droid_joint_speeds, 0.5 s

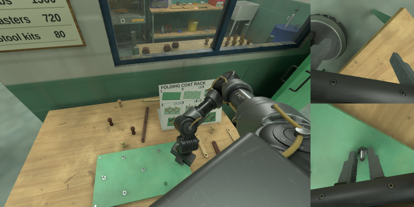R joints 65 46 -121 125 -55 -41 51, 277 -295 37, 1 0 -100, -94 -33 -1, 20. L joints 93 74 -122 125 -65 -15 -125, 331 450 162, 0 0 -100, 99 13 0, 110. Torso joints 891. Base. Camera 119 -42 767, 59 -36 -72, -52 -85 0

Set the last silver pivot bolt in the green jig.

[0.29, 0.06, -0.04, 0.31, -0.24, 0.10, 0.26, 0.74, 0.00, 0.00, 0.00, 0.00, 0.00, 0.00, 0.00, 0.00, -0.001, 0.000, 0.000, 0.000]
